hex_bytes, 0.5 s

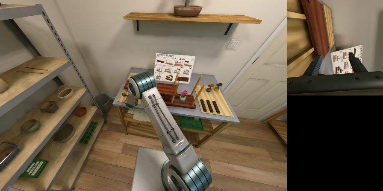R -54 609 672, 18 19 97, 7 -98 18, 68. Base. Camera 721, 0 73 69, 100 0 0

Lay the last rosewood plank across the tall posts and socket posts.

8667D38667E98007A7621800800800
